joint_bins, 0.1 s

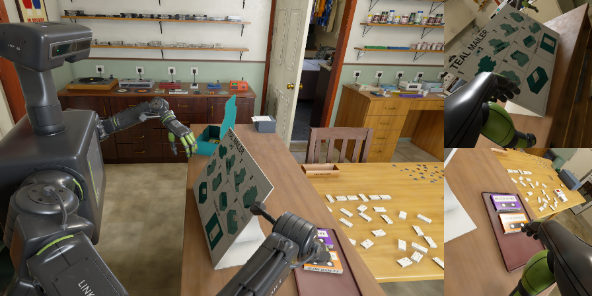R joints 68 61 -65 96 80 -60 11, 537 -276 1000, -5 10 -99, 92 40 -1, 96, tips 15 -21 118, 21 115 118, 4 116 120, -13 116 116, -28 113 96. L joints -10 63 26 117 105 -75 -41, 368 323 1023, 13 -21 -97, -51 82 -25, 72, tips 15 -3 124, 21 -90 125, 4 -90 125, -13 -91 122, -27 -92 108. Torso joints 456. Base. Camera 218 -653 1538, 28 85 -44, 95 -30 3

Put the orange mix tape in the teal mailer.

129 119 127 116 118 129 141 255 128 128 128 128 128 128 128 128 128 128 128 128 128 128 128 128 128 128 128 128 128 128 191 128 128 128 128 128 128 128 128 128 128 128 128 128 128 128 128 128 128 128
